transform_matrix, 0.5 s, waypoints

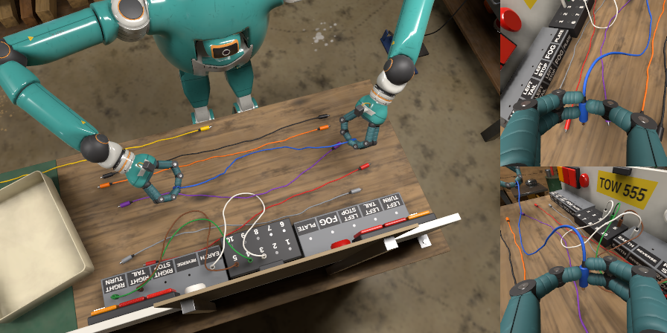R 537 -226 122, 49 69 -54, 82 -57 3, 4, tips 0 -11 128, 12 10 130, -12 11 131. L 539 261 123, 37 -50 -78, -92 -32 -23, 3, tips 0 11 129, 12 -8 130, -12 -11 130. Base. Camera 879 -145 1110, -33 11 -94, 29 96 1
right matrix: 0.283 0.823 0.493 0.537 0.456 -0.567 0.686 -0.226 0.844 0.031 -0.536 0.122; gripper: 0.004; thumb: 0.000 -0.011 0.128; index: 0.012 0.010 0.130; middle: -0.012 0.011 0.131
left matrix: 0.129 -0.919 0.373 0.539 -0.803 -0.318 -0.505 0.261 0.582 -0.235 -0.778 0.123; gripper: 0.003; thumb: 0.000 0.011 0.129; index: 0.012 -0.008 0.130; middle: -0.012 -0.011 0.130
base: 0.000 0.000 0.000

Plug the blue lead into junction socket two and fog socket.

right matrix: 0.239 0.594 0.768 0.630 -0.029 -0.786 0.617 -0.146 0.971 -0.170 -0.170 0.155; gripper: 0.000; thumb: 0.000 0.006 0.116; index: 0.012 -0.004 0.121; middle: -0.012 -0.006 0.121
left matrix: 0.147 -0.762 0.631 0.616 -0.550 -0.593 -0.588 0.224 0.822 -0.261 -0.506 0.155; gripper: 0.000; thumb: 0.000 -0.008 0.116; index: 0.012 0.006 0.121; middle: -0.012 0.006 0.120
